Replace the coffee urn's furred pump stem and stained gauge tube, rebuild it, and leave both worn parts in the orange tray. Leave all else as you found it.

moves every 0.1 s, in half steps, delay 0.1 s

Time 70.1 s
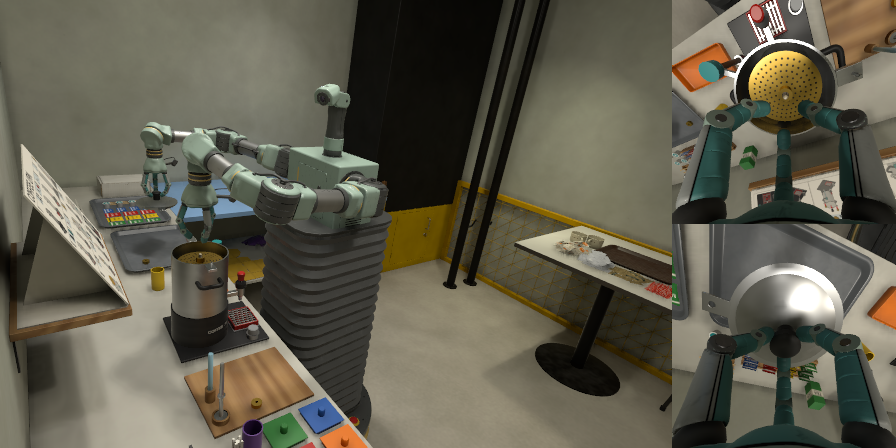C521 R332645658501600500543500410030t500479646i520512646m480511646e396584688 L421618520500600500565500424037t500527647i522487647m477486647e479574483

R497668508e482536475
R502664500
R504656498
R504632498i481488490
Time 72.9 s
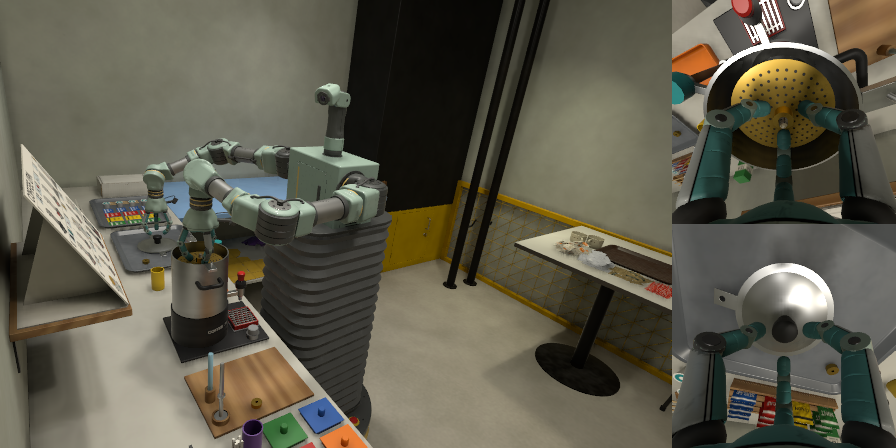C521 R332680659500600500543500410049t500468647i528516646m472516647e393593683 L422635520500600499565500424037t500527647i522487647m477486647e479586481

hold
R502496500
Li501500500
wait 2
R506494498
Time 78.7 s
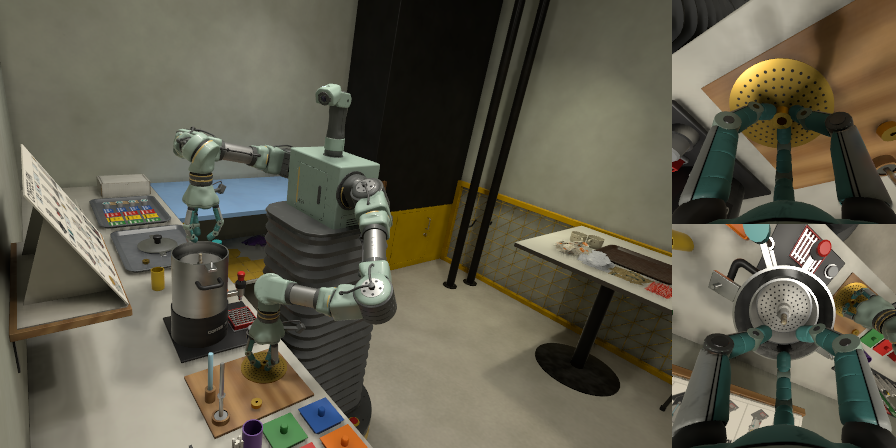C521 R421618520500600500562500421032t500476647i521512646m479512647e394569584 L476695488500600500565500424017t500515646i516491646m486492646e542621466

R498556502 Lt500501500i501500500m499500500
R498578502 L502496502t500502500i501499500m499499500
R500592502 L502482502t500503500i502499500m498499500
R500590504 L500466502t500504500i503498500m497498500
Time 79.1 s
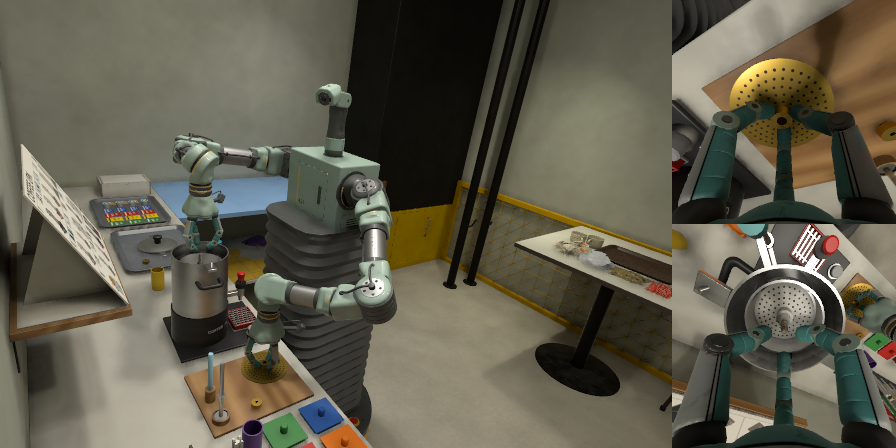C521 R421629520500600500562500421032t500476647i521512646m479512647e393576584 L476695488500600500565500424022t500517646i518489646m484491647e542621466

R502572504 L500450502t500509500i507496500m493496500e495470488
R502550504 L500446504
R502526504498500500500 L502460504i503499500
hold
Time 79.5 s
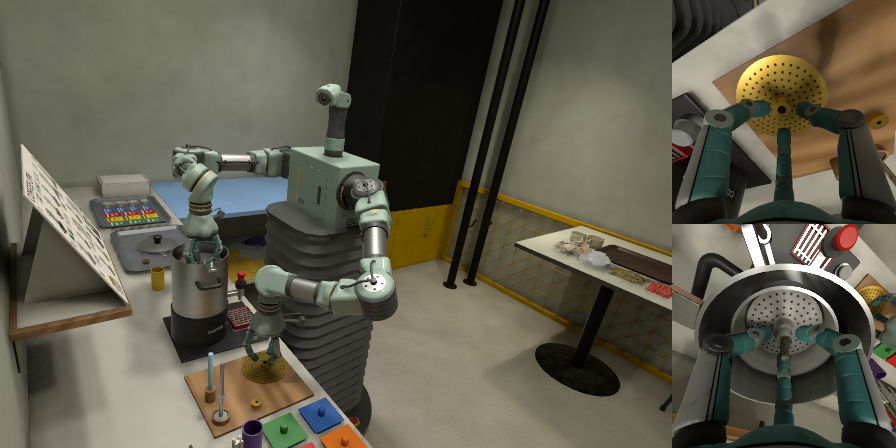C521 R421640520500600500562500421032t500476647i521512646m479512647e392584584 L476687488500600500565500424037t500526646i524486646m478487647e542617464

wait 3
R500498504
hold
L496496506
hold
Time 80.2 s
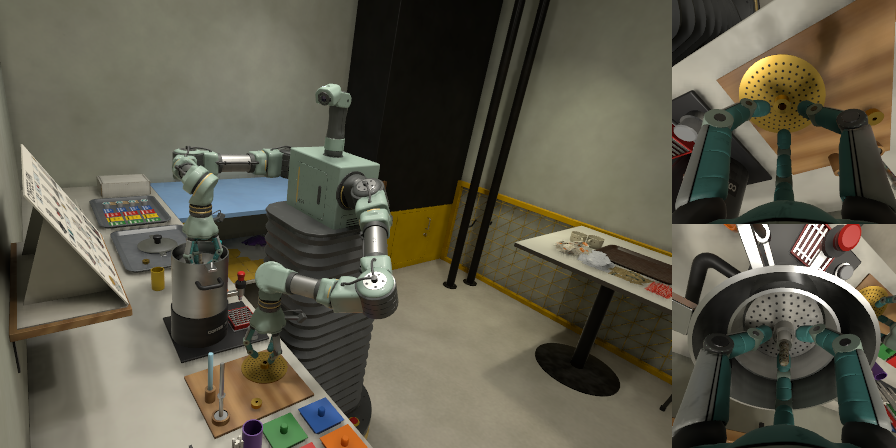C521 R421640520500600500562500421032t500476647i521512646m479512647e392584584 L476687488500600500565500424037t500526646i523487646m477487647e541616464

hold
hold
hold
Rt500505500i497498501m505498500 Lt500498499i498501499m503502499
Lt500494498i493504497m508504497
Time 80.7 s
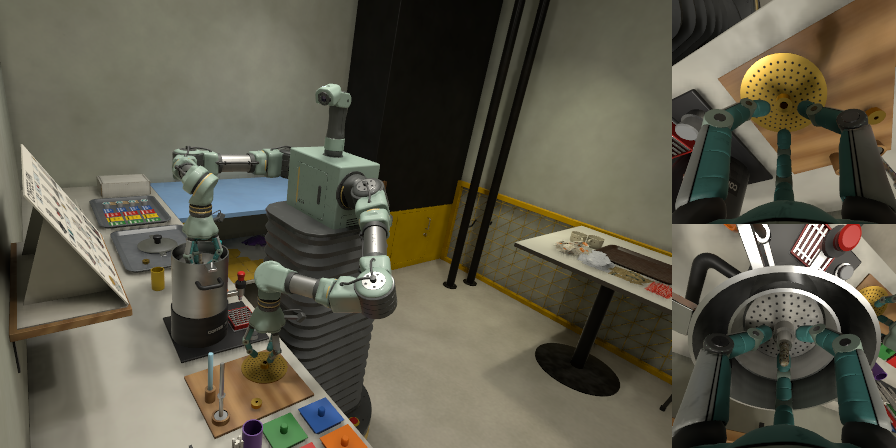C521 R421640520500600500562500421031t500476647i520512647m480512647e392584584 L476686488500600500565500424036t500526646i523487646m477487646e541616464

Rt500506500i496497500m505497500 Lt500498499i498501499m503502499
Rt500505500i495497500m505497500 Lt500496499i494503498m506503498
Rt500505500i495497500m505497500 Lt500503502i503498502m496498502
Rt500505500i495497500m505497500
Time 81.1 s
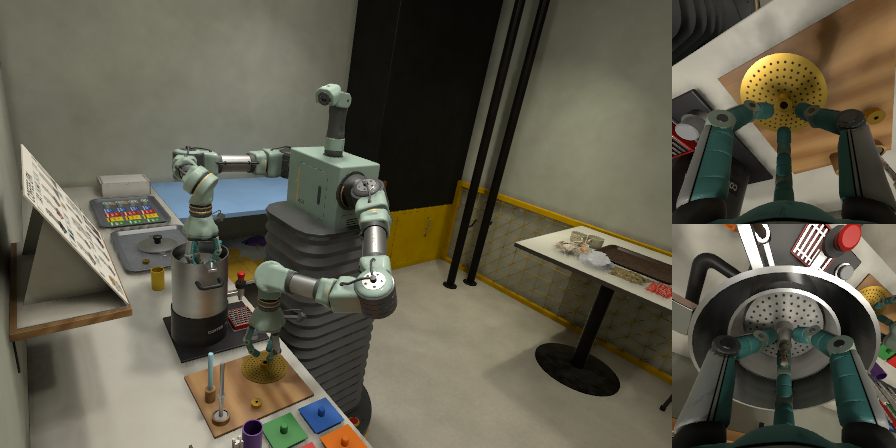C521 R421640520500600500562500421018t500484647i515509647m486508647e392584584 L476686488500600500565500424026t500522645i518490644m483490645e541616464

Rt500505500i495497500m505497500 Lm495497502
Rt500501499m501499499
Rt500506497i491495495m509495495 Lt500501500
Rt500512493i484491489m516491489
Ri485491490m516491490
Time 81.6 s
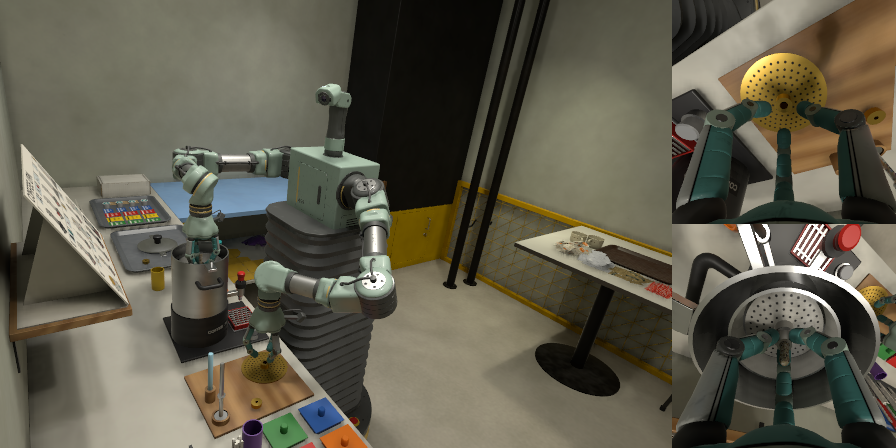C521 R421640520500600500562500421013t500485647i513507647m487507647e392584584 L476687488500600500565500424035t500526647i522488646m478487647e541616464

Ri486492491
Rm515493492
hold
Rt500511495
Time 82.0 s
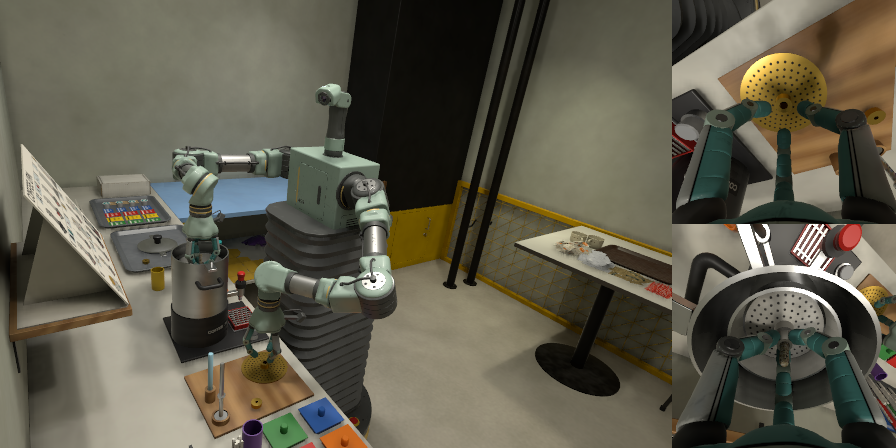C521 R421640520500600500562500421012t500486646i513507647m488506646e392584584 L476687488500600500565500424035t500526647i522488646m478487647e541616464

hold
hold
hold
R500490502 L500488502
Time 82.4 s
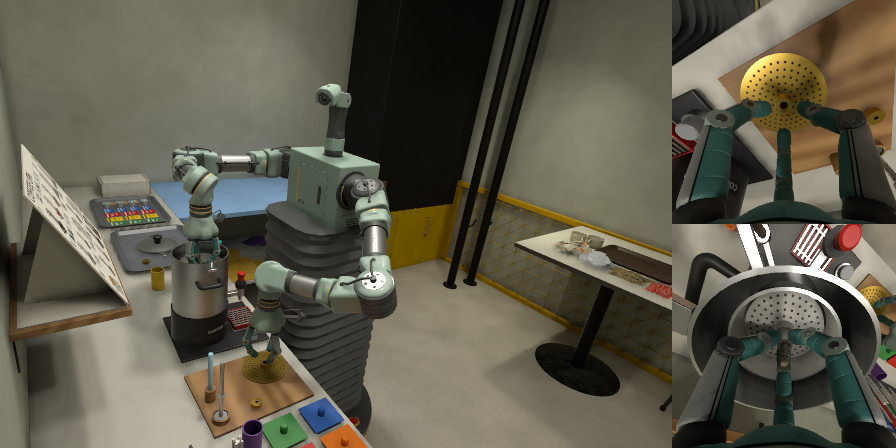C521 R421640520500600500562500421012t500487646i513507647m488506646e392584584 L476687488500600500565500424035t500526647i522488646m478487647e541616464

R500480502 L500474502
R500460502 L500444502
R500436504 L500408502
R500416504 L500372502
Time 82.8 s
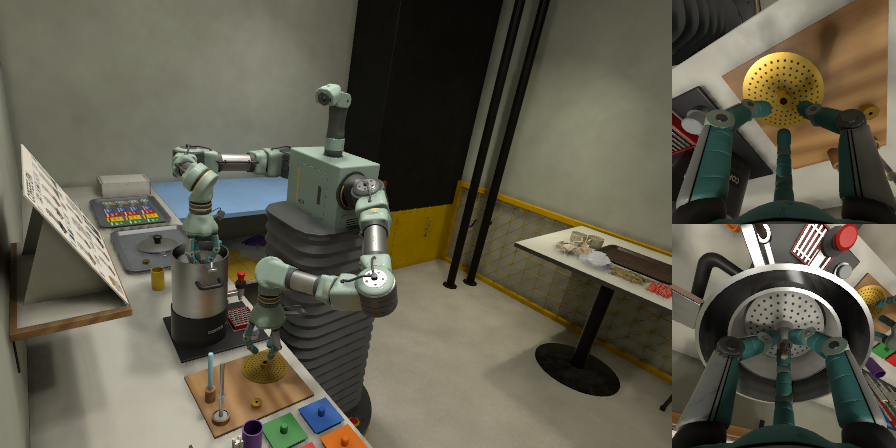C521 R421636520500600500562500421012t500487646i513507647m488506646e392581584 L476680488500600500565500424035t500526647i522488646m478487647e541613463

R500404504t500512494i483490490m517492491 L500344504
R496400506t500514493i481489488m518491489 L498330504
R487402513t500515491i480488486m520490487 L494324506
R462418529 L481326514
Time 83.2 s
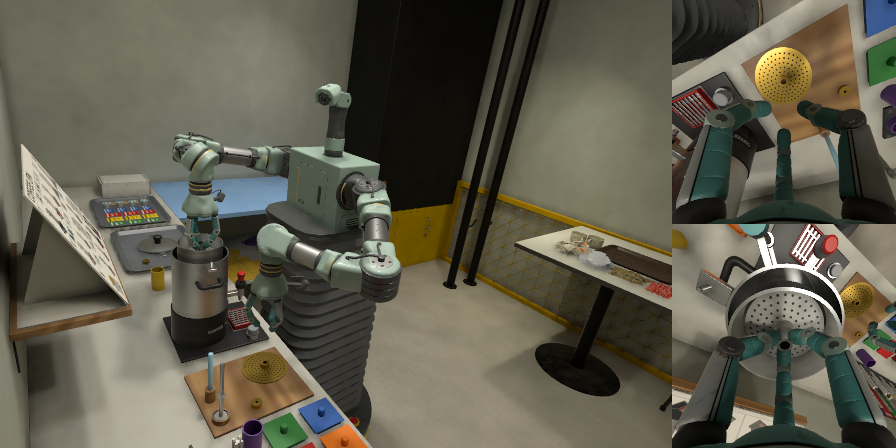C521 R421620520500600500562500421011t500487646i513507647m489506646e393570585 L476654488499600500565500424035t500526647i522487646m478487647e540599460

R428444550t500515492 L464330527500502498500
R395470570500502500500 L437346543
R370488584500504500500 L408366559
R357494593500506500500 L383398571
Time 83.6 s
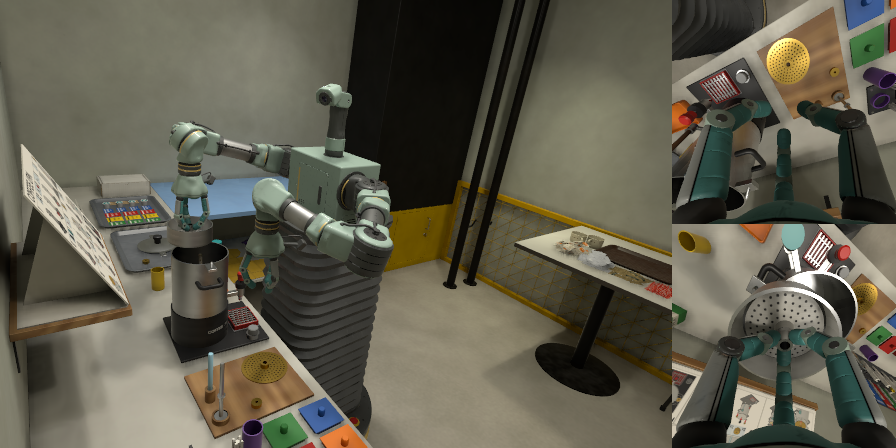C521 R406614529500600500561500421011t500487646i513507646m489506646e388565597 L467629493500600500565500424035t500526647i522487646m478487647e526585460

R353496596500506500500 L368428583
R359504593500506500500 L358454587
R372516586500506500500 L355472590500502502500
R397546570500506500500 L358482587
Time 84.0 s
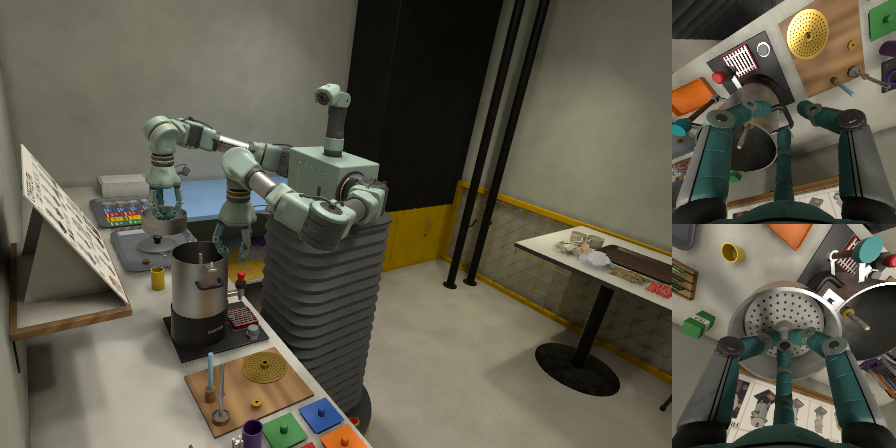C521 R383615544500600499559499419011t500487646i513507646m489506646e382565614 L445619506501600500565499424035t500526647i522487646m478487647e500578468

R428580550 L366488583
R458618529500506502500 L387490571
R481644514500506502500 L416492553
R494662504500508502500 L450496532
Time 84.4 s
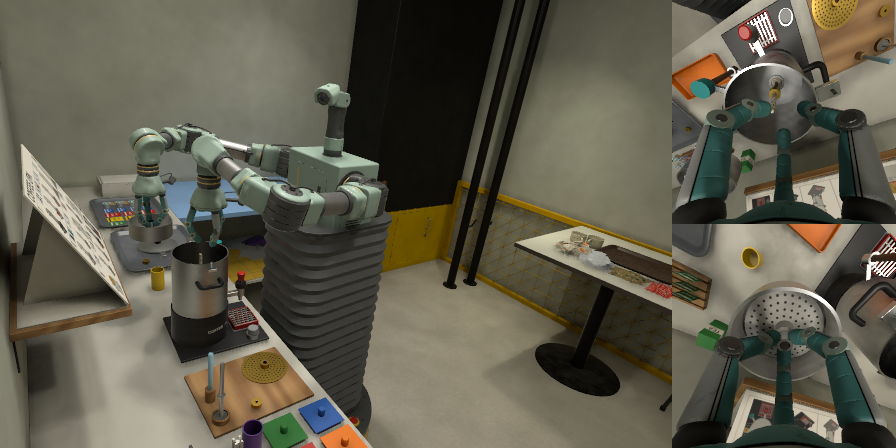C521 R373631550500600499556499417011t500487646i513507646m489506646e379576621 L424618518500600500564499423035t500526647i522487646m478487647e481575480

R502668502 L477496514
R506672500500506500500
R506672502500506500500
R504670502500506500500 L504498502
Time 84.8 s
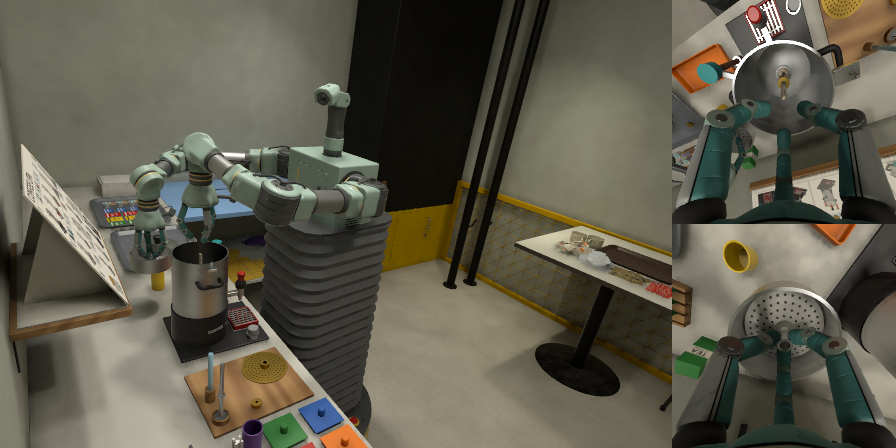C521 R373659550500600500553500415011t500487646i513507646m489506646e379593620 L421618520500600500564500423035t500526647i522487646m478487647e479574483

R504662502
R504640502m520491488
R504608500
R502572500
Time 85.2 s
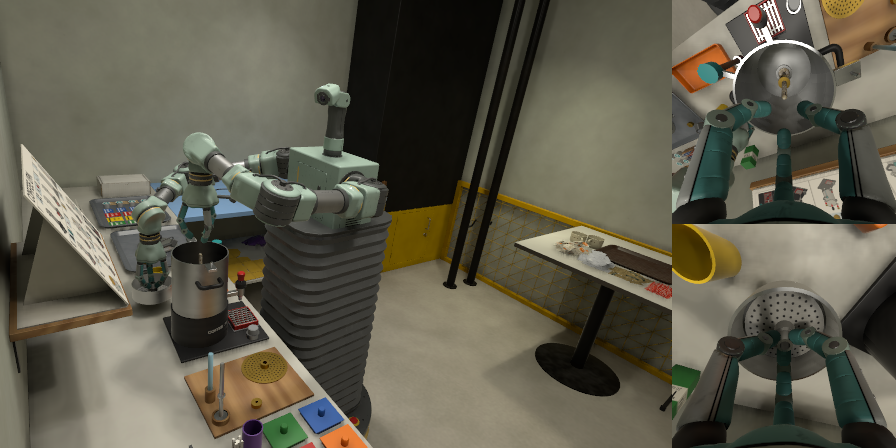C521 R373684550501600500552500414011t500487646i513507646m489506646e382608619 L421618520500600500564500423035t500526647i522487646m478487647e479574483

R504546500
R504526500
hold
hold
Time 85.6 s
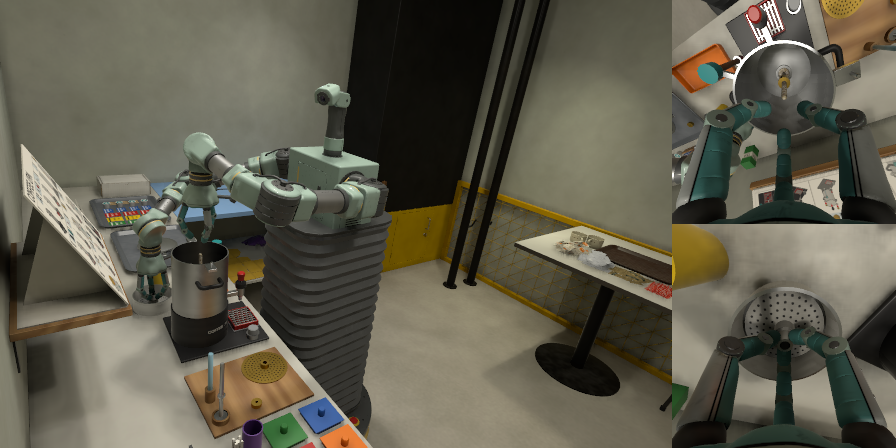C521 R373691550500600500552499414011t500487646i513507646m489506646e383612618 L421618520500600500564500423035t500526647i522487646m478487647e479575482

hold
hold
hold
R504496500 L504498500
R506496498 L506498498
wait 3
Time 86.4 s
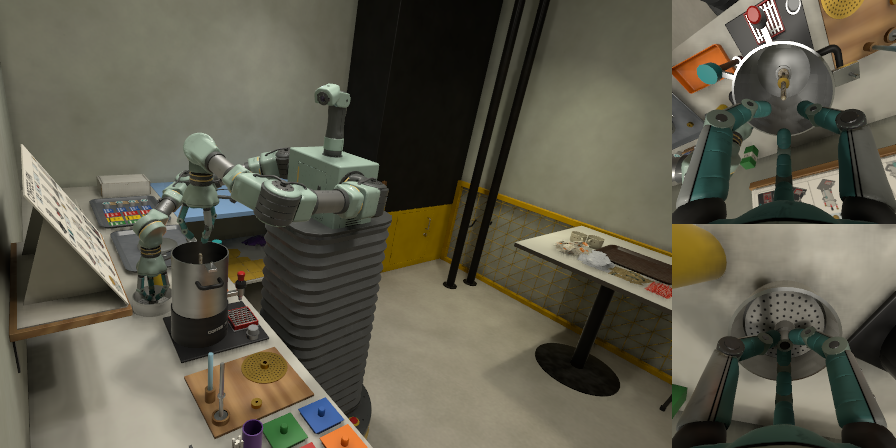C521 R373691550500600500552499414011t500487646i513507646m489506646e383612618 L422618520500600500564500423035t500526647i522487646m478487647e479575482

hold
Rt500508496i488493493m512495494 L504512500
Rt500501500i499499500m501499500 L504528502
Rt500499500i501501500m499501500 L502560502
R502494500t500497500i502501500m498501500 L502584502500500498500
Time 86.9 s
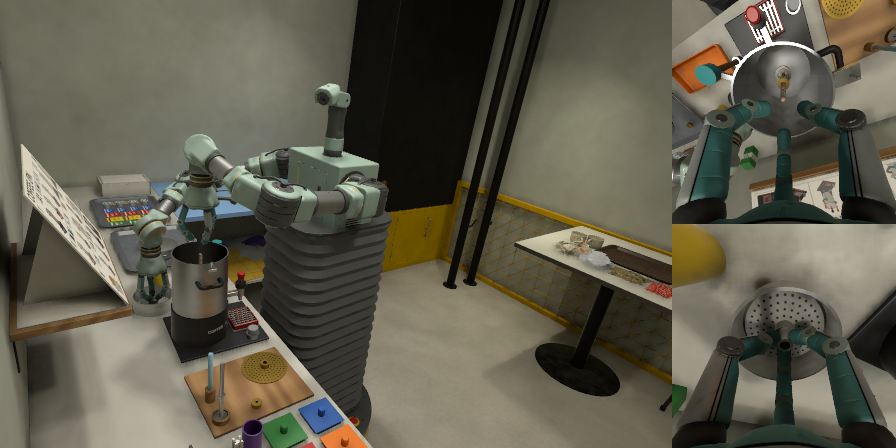C521 R373691550500600500552499414013t500486646i514508647m488507647e383612618 L422621520500600500564500423035t500526647i522487646m478487647e479578482

R502480502t500497499i503502499m497502499 L502604500
R502464500t500493500i506503500m493504500 L502610500
R502450502t500493500i506504500m493504500 L504608500
R502448500 L504598502
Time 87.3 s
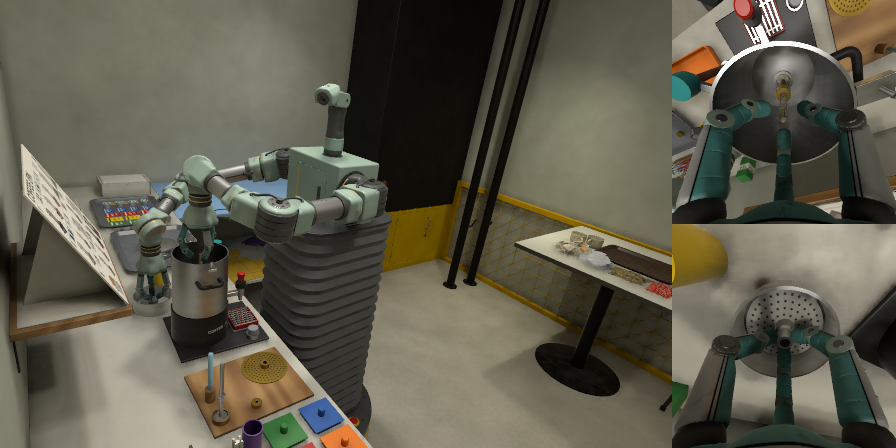C521 R373688550500600500552499414024t500480646i518510647m483510646e382610618 L421637520501600500564499423035t500526647i522487646m478487647e479590481

R504460502t500497500 L504576502
L504554502
L504528500
hold
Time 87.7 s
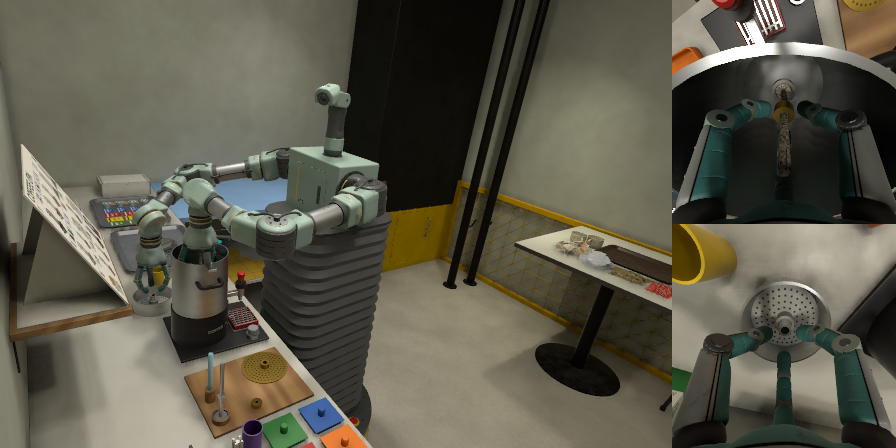C521 R373682550500600500552499414032t500476646i521512647m480512647e382607619 L422650520501600500564499423035t500526647i522487646m478487647e480597482

hold
hold
hold
Rt500497500i502501500m497502500 Lt500494500i496502500m505503500
hold
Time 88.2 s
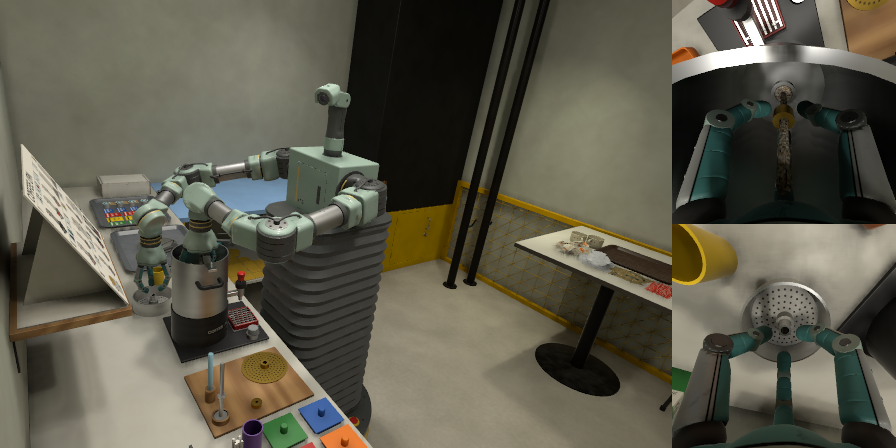C521 R373682550500600500552499414033t500476646i522513647m479512647e382607619 L422651520501600500564499423034t500525647i522488646m478488647e480597482

Ri502501500 Li496502500
Lt500494500i496502500m505503500
Lt500495500i496502500m505503500
Lt500494500i496502500m505503500
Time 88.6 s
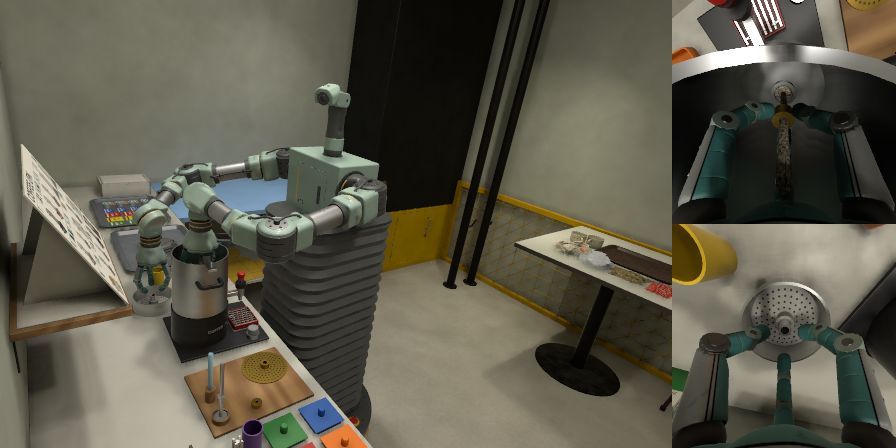C521 R373682550500600500552499414038t500473646i523514647m477514647e382607619 L422651520501600500564499423022t500518647i517490647m483490647e480597482

Lt500497498i497502498m504503497
Lt500492496i491506495m510506494
Lt500488493i485509491m516510490
Lt500486493i484509491m517510490
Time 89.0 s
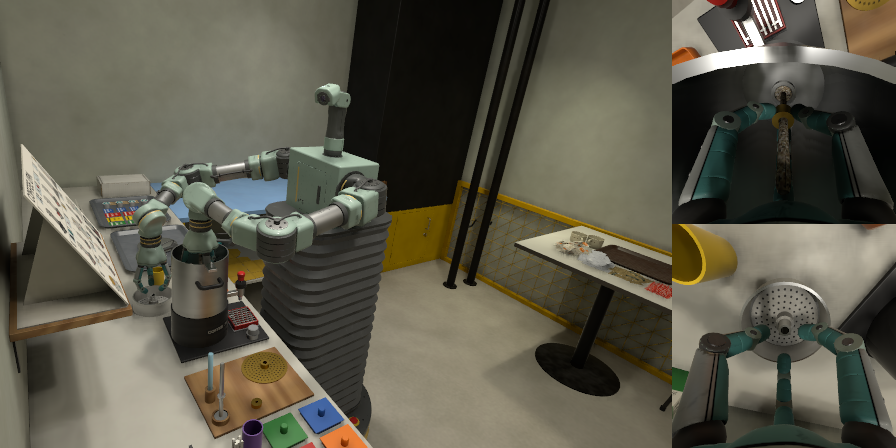C521 R373682550500600500552499414038t500473646i523514647m477514647e382607619 L422651520501600500564499423020t500517647i516491646m485491647e480597482

Lt500487494
hold
hold
Li484508492
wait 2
L502492500
L502482500
